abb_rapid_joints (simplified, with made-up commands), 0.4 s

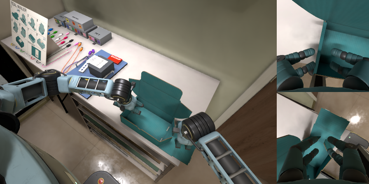R joints 78 54 -89 114 -111 74 34, 481 -174 992, 25 8 -96, -84 -47 -26, 23, tips 19 -20 131, 19 19 131, -19 20 131, -19 -19 131. L joints 50 31 -66 108 -138 96 -10, 470 99 947, 27 6 -96, 26 -96 2, 32, tips 19 24 109, 19 -24 109, -19 -24 109, -19 24 109. Torso joints 785. Base. Camera 177 -160 1591, 49 36 -80, 62 -78 3
T_ROB_R: MoveAbsJ [78.4,54.2,-89.1,114.3,-110.5,73.9,33.7], v10, fine, tool0;
T_ROB_R: g_MoveTo 22.9;
T_ROB_R: Set_thumb [18.7,-19.8,131.0];
T_ROB_R: Set_index [18.6,19.3,130.8];
T_ROB_R: Set_middle [-18.6,19.8,131.0];
T_ROB_R: Set_ring [-18.6,-19.4,131.0];
T_ROB_L: MoveAbsJ [49.9,31.2,-66.5,108.3,-138.3,96.3,-9.9], v10, fine, tool0;
T_ROB_L: g_MoveTo 32.3;
T_ROB_L: Set_thumb [18.6,24.2,109.2];
T_ROB_L: Set_index [18.6,-24.3,108.9];
T_ROB_L: Set_middle [-18.6,-24.3,108.9];
T_ROB_L: Set_ring [-18.6,24.4,108.7];
Set_torso [784.7];
Set_base [0.0,0.0,0.0];

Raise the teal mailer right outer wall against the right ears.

T_ROB_R: MoveAbsJ [78.4,54.2,-89.0,114.5,-110.5,73.9,33.8], v10, fine, tool0;
T_ROB_R: g_MoveTo 23.0;
T_ROB_R: Set_index [18.6,19.4,130.8];
T_ROB_R: Set_middle [-18.6,19.9,131.0];
T_ROB_R: Set_ring [-18.6,-19.5,131.0];
T_ROB_L: MoveAbsJ [52.9,15.4,-65.0,85.9,-129.2,99.2,10.1], v300, fine, tool0;
T_ROB_L: g_MoveTo 32.6;
T_ROB_L: Set_thumb [18.6,24.2,109.3];
T_ROB_L: Set_index [18.6,-24.8,109.0];
T_ROB_L: Set_middle [-18.6,-24.1,108.8];
T_ROB_L: Set_ring [-18.6,24.6,108.3];
Set_base [0.0,-0.1,0.0];
